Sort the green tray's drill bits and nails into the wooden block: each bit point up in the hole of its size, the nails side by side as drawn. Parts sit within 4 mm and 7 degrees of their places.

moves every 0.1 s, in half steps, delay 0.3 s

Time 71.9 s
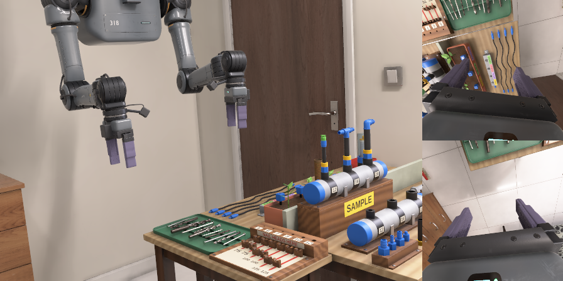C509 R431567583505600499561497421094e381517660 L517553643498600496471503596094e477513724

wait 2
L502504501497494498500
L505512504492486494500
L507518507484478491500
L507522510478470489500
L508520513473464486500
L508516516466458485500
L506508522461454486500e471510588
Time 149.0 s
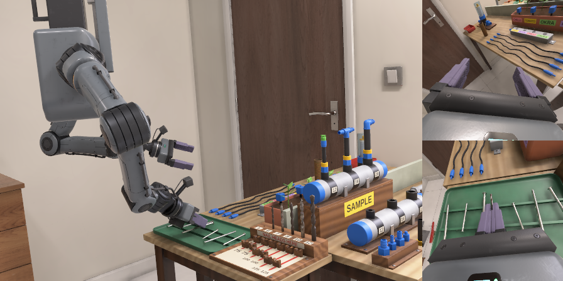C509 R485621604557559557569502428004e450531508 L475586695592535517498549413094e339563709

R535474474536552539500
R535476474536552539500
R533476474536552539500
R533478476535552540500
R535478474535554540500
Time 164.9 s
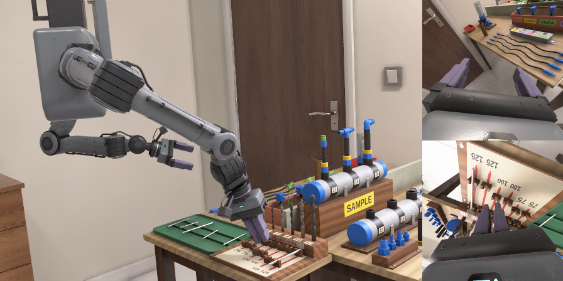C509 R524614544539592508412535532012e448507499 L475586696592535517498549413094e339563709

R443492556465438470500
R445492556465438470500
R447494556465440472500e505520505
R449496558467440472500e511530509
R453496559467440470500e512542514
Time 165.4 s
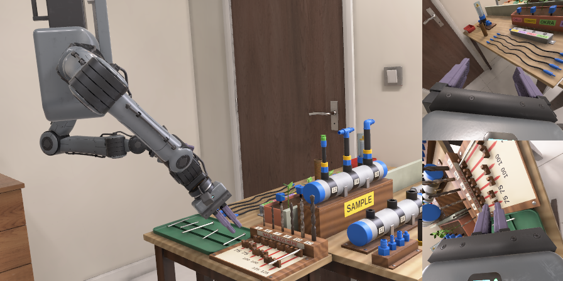C509 R507611559559581508426557465012e441507495 L475586695592535517498549413094e339563709

R446500560465440470500e520550520
R448502564463438469500
R448504566463436469500e508554521
R446506566465436470500e496552520
R444506566465438470500e502544520
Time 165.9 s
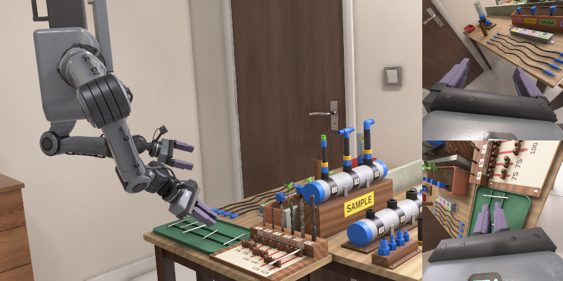C509 R492610575570568522476551417012e443516498 L475586695592535517498549413094e339563709

R446506566465438470500
R454510561469444472500
R462516552473454477500
R482520536482470486500e499524512
R501522522e497518508
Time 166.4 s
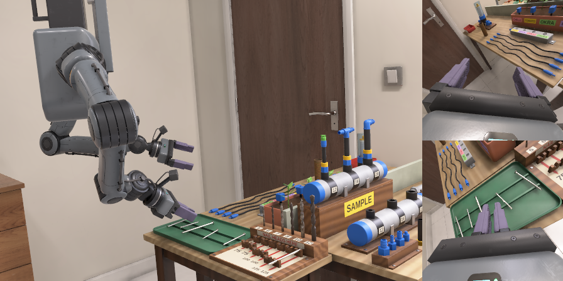C509 R476611593569558543541518410012e445529504 L475586695592535517498549413094e339563709

R507516509
R504506502500498500500
hold
hold
R505504505
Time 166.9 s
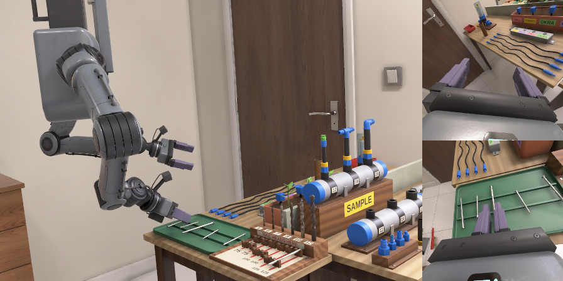C509 R472616602565557551562500421012e446535508 L475586695592535517498549413094e339563709

R515508512
R526516521
R535524528
R537528529
R533526526
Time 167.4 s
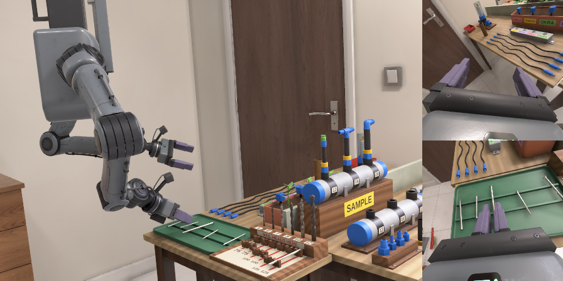C509 R474617603564557551562500422012e447535508 L475586695592535517498549413094e339563709

R522520517
R513512510
R505506505
hold
R502500500
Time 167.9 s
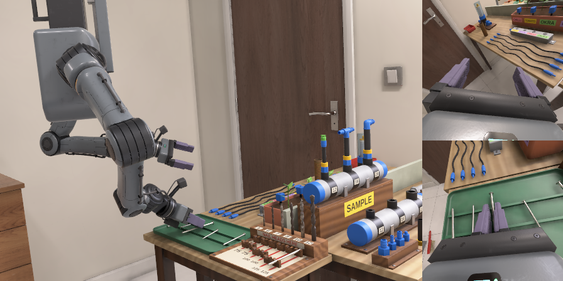C509 R482624610564557551562500422012e451540515 L475586696592535517498549413094e339563709

R500500500500500500488
R500500500
hold
hold
hold
hold
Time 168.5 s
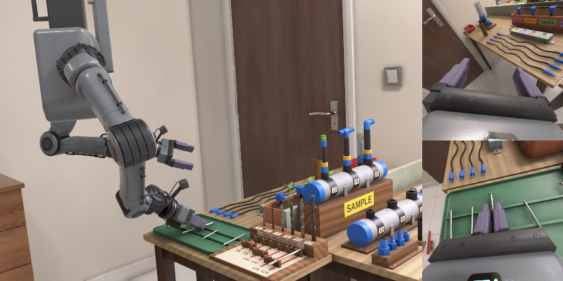C509 R483625611564557551562500422007e452541515 L475586695592535517498549413094e339563709

R502486500
R505470495
R517462476
R534462454
R553468428
R567476409500498500500e484418450
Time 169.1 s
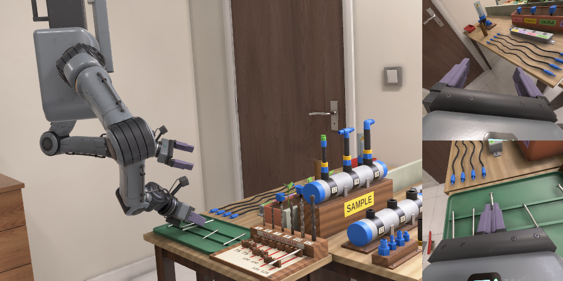C509 R484622610564557551562500422004e451539514 L475586696592535517498549413094e339563709

R572480400e479420455
R573482398e472432462
R573488398500498500500e473444471
R575494398
R577500398
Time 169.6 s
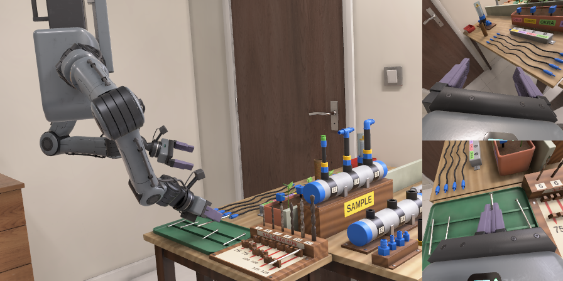C509 R499613590564557551563500422004e447520501 L475586695592535517498549413094e339563709

R575506398
R572510400500498500500
R570512404
R563512415
R550514433
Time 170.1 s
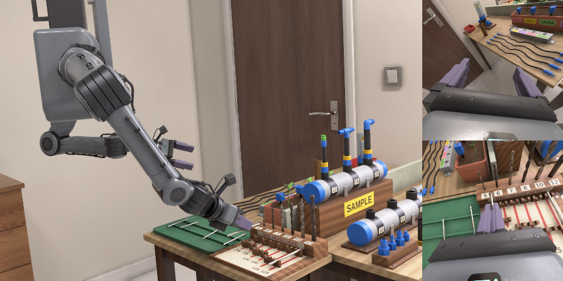C509 R520612561563557552564500423004e443510497 L475586695592535517498549413094e339563709

R533518462
R517520490
R506514501500500500500
hold
hold
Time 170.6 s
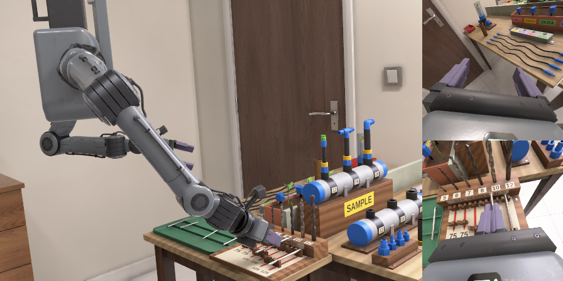C509 R535616541563557553565500424004e447514499 L475586695592535517498549413094e339563709

hold
R502508502
R502516502
R502516502
R502512500
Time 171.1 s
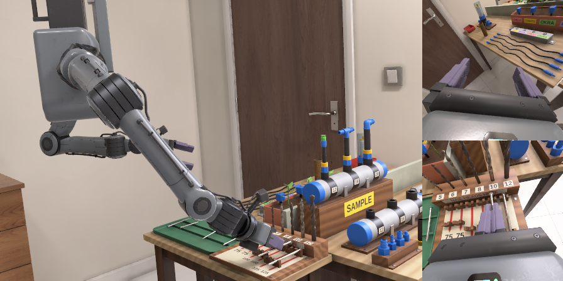C509 R536618541563557553565500424004e448515500 L475586695592535517498549413094e339563709

R502506500
R500504502500500500510
R500502502500500500508
R500502500
hold
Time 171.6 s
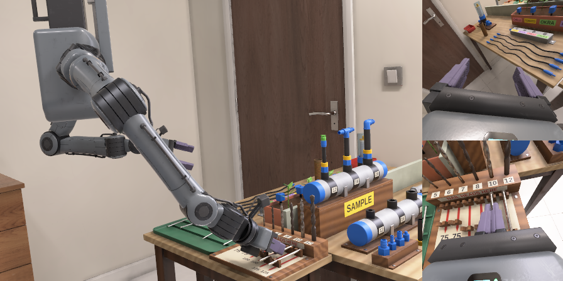C509 R536621541563557553565500424004e450518502 L475586695592535517498549413094e339563709

hold
hold
hold
hold
hold
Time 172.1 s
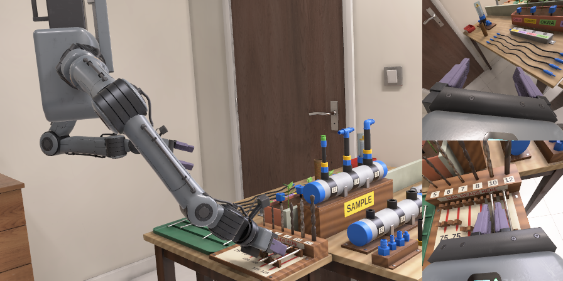C509 R536622542563557553565500424014e450518502 L475586695592535517498549413094e339563709

hold
R496486498
R486472498500498500500
R466468512500496500500
R442474531500494500500
R419484553502492498500
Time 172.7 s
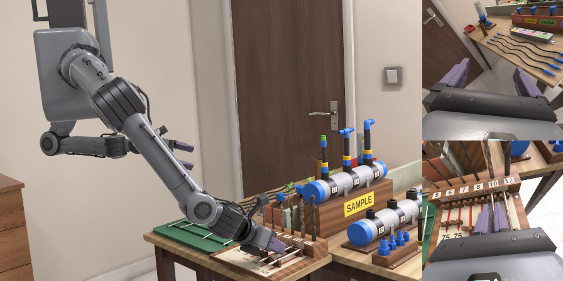C509 R535620542563557553565500424012e449517501 L475586696592535517498549413094e339563709

R403490567502490498500
R396492574502488498500
R401494571502488498500
R418500563502490498500
R441506553502494498500
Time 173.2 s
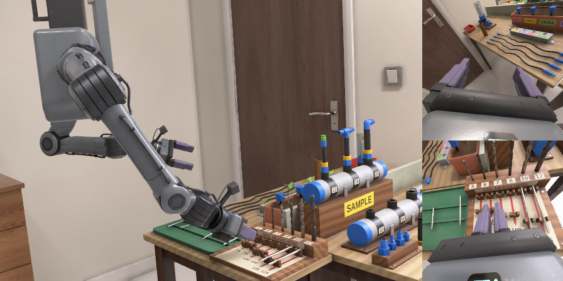C509 R515614554559556558570500429012e441510496 L475586696592535517498549413094e339563709

R471514537e517514508
R495518522502498500500
R507510509
hold
hold
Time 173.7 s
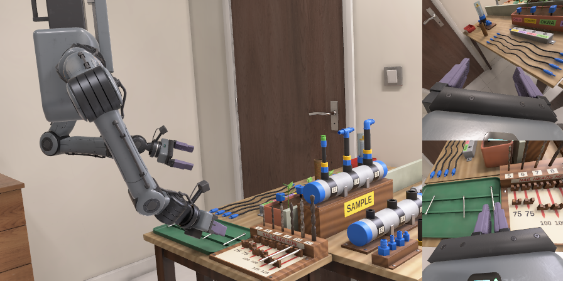C509 R499616568556555562574500433012e439510495 L475587696592535517498549413094e339564709

hold
R507504507
R514508514
R523516527
R530522536
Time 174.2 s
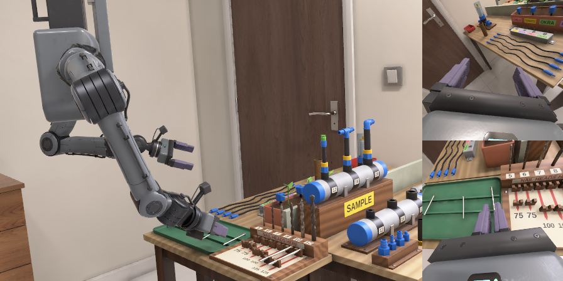C509 R499617569556554563574500433012e441512496 L475586695592535517498549413094e339564709

R532526536
R528524532
R519518522
R512512514
R505506505
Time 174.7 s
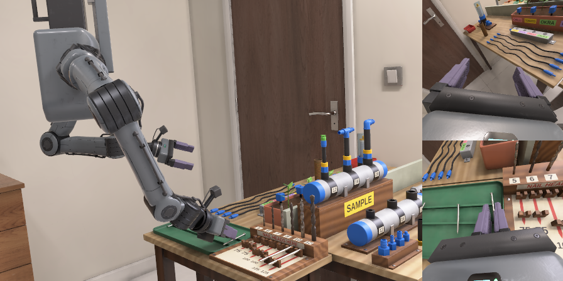C509 R507622577556554563575501433012e447518501 L475586696592535517498549413094e339564709

R502502502
hold
R502500500500498500488
hold
hold
hold
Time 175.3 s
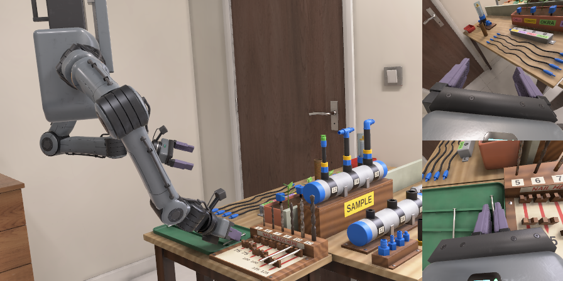C509 R509625580556554563574500433012e450522504 L475586695592535517498549413094e339564709

hold
hold
hold
hold
R500486500
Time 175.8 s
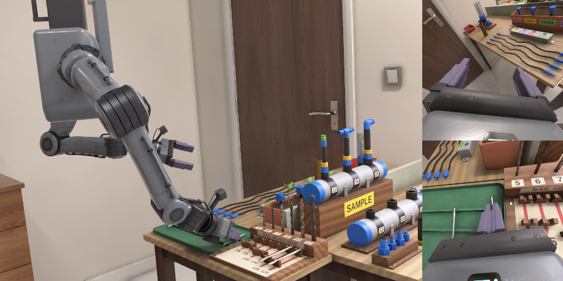C509 R509625580555554563575500434003e450521504 L475586695592535517498549413094e339564709

R502472496
R512460483500502500500
R524454465500506500500
R542458439500508500500
R556466418500510500500
R564482407500510500500
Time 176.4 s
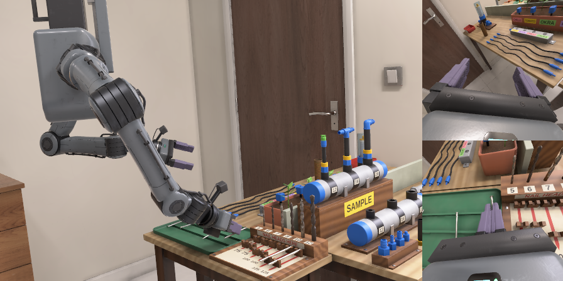C509 R511618577556554562574500433003e448517501 L475586696592535517498549413094e339564709

R564502407500512500500
R556516420500510500500
R543522441500508500500
R526522469
R513520490
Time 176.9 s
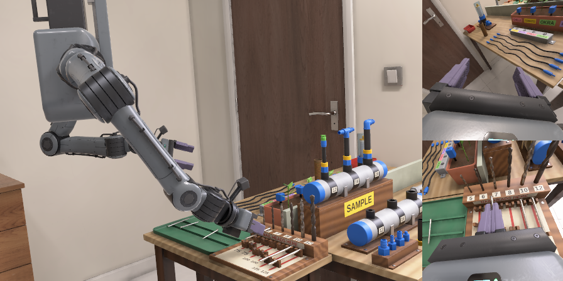C509 R527613554562554557567501426003e444511498 L475586695592535517498549413094e339564709

R504514500498502498500
hold
hold
hold
R502506500
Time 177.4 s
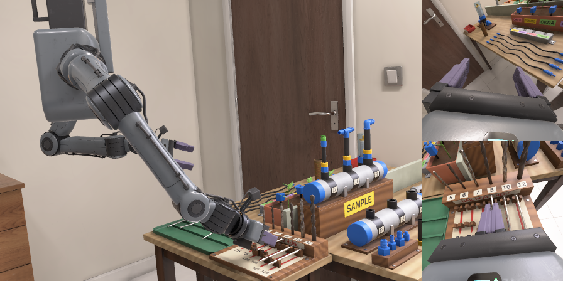C509 R532618548564554554565500424003e448516500 L475586696592535517498549413094e339564709

R504514502
R504516502
R502512502500500502500
R500508500
R502504500500500500510
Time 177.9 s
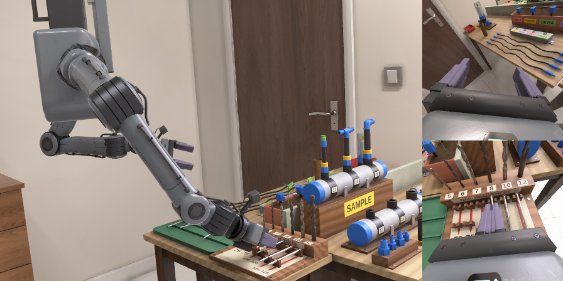C509 R532620548564554554565500424003e448517501 L475586695592535517498549413094e339564709

R500502500500500500509
R500502500
hold
hold
hold
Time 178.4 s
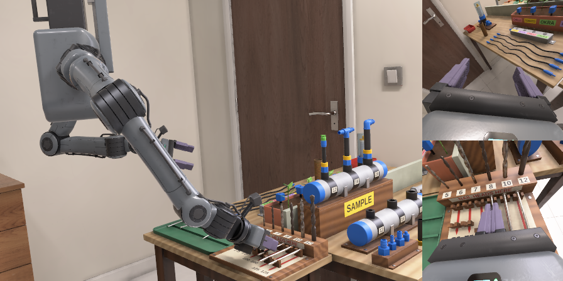C509 R533621548564555554565500424007e449518502 L475586696592535517498549413094e339564709

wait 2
R494486497e500486496
R488472501500500502500
R470470517493500509500
R447478540484498518500
R426484566475496525500
R414492582470496531500
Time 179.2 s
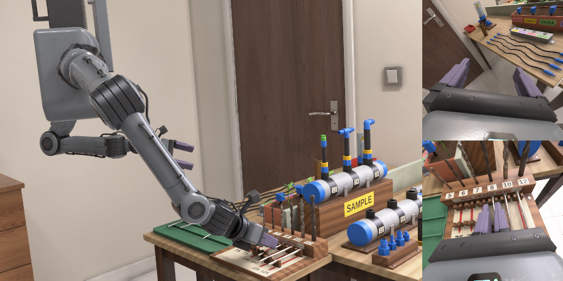C509 R531618548564555554565500424012e448515500 L475586696592535517498549413094e339563709

R409496590470496535500
R406496592469496537500
R406496592467496536500
R408498592468496534500
R414498594468496534500e619528583
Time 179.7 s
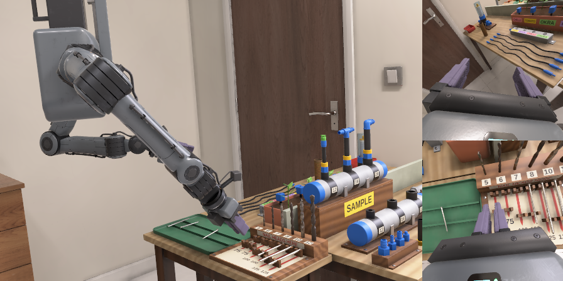C509 R511615566546580540567499425012e444507497 L475586695592535517498549413094e339563709

R416498595467498536500e641530622
R418498595466498534500e641532656
R418500597466498534500e622534680
R418500597468498534500e596524693
R420500595468498534500e575498698
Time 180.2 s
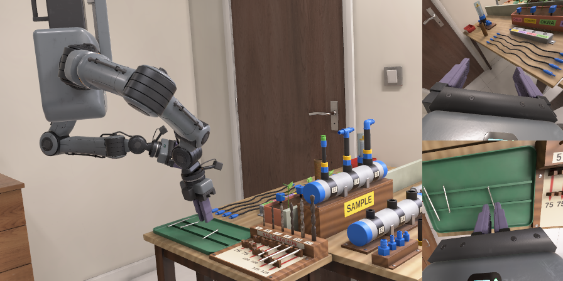C509 R486614591515598514570499429012e469513515 L475586695592535517498549413094e339564709

R434502583472498531500e549482683
R450504568477500523500e524478652
R470512545486500514500e508486600
R493518525495500507500e500498550
R503514508e498504518
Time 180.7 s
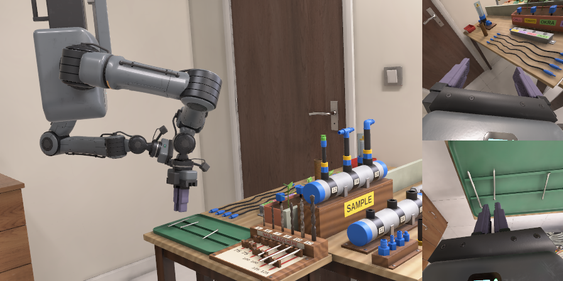C509 R465614616485598484572500431012e493515564 L475586696592535518498549413094e339563709

Re500500504
hold
R498500500500500500500
R500502500
R502508500
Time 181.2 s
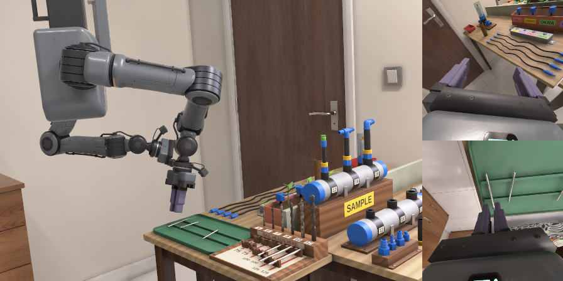C509 R461617623478595478572500431012e494513578 L475586695592535517498549413094e339563709

R502518502
R502530502
R502540502
R502536502
R500524500
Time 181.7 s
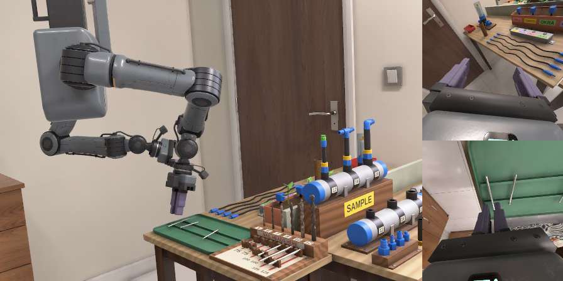C509 R462620623478595478572500431012e493515579 L475586695592535517498549413094e339563709

R500512500
hold
hold
R502500500500500500488
hold
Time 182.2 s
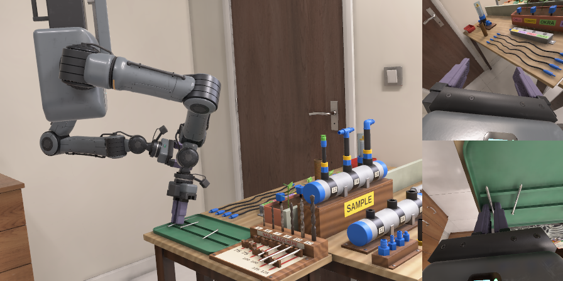C509 R462626623478595477572500431012e492519581 L475586695592535517498549413094e339563709

R500502500
hold
hold
hold
hold
hold
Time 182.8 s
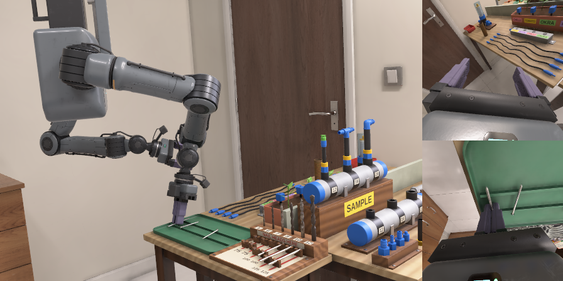C509 R462627623478595477572500431004e492519581 L475586695592535517498549413094e339563709

R500484500
R502468496500504500500
R512464483500520500500
R520466468500538500500
R530474455500556500500
R537486446500568500500
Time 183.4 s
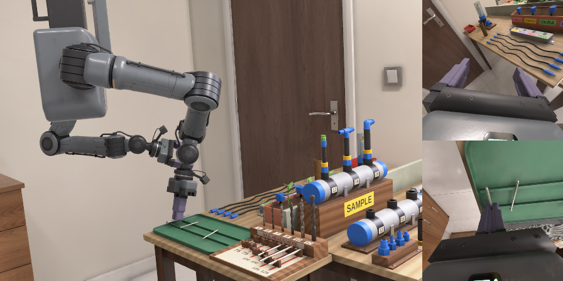C509 R462622623478595478570500429003e493517579 L475586696592535517498549413094e339563709

R539490442500572502500
R539488442500574502500
R541488442500574500500
R543490443500574500500e460486400
R545492443500574500500e456484410
